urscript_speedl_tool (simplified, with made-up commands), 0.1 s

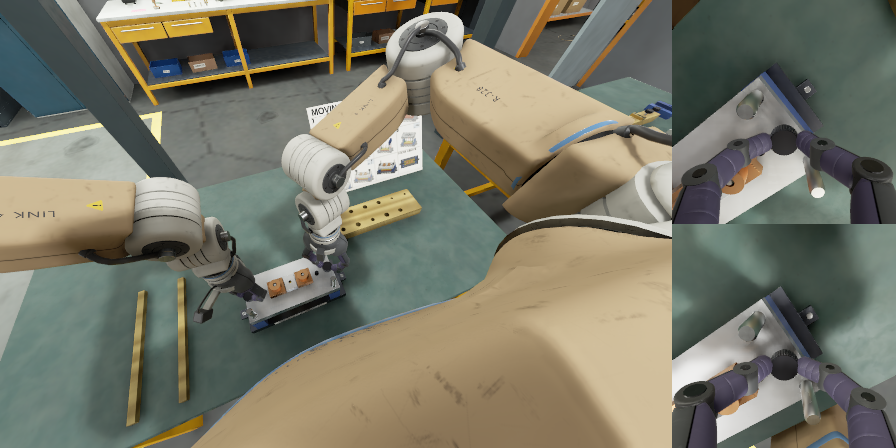R -21 519 238, 0 100 0, 97 0 -23, 18, tips 0 -17 145, 0 17 146. L -200 518 163, -1 100 0, -97 -1 23, 18, tips 0 18 146, 0 -17 146. Base. Head -32 55. Camera 633, 0 82 57, 100 0 0

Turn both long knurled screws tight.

right: speedl(in_tool([-0.001, -0.004, -0.001, -0.01, -0.01, 1.73]), a=5)
right: rq_move(249)
right: set_thumb([0.000, 0.000, 0.000])
right: set_index([0.000, 0.000, 0.000])
left: speedl(in_tool([0.000, 0.000, 0.000, 0.00, 0.00, 1.73]), a=5)
left: rq_move(250)
left: set_thumb([0.000, 0.012, 0.007])
left: set_index([0.000, 0.000, 0.000])
set_base([0.000, 0.000, 0.00])
set_head([0.00, 0.00])
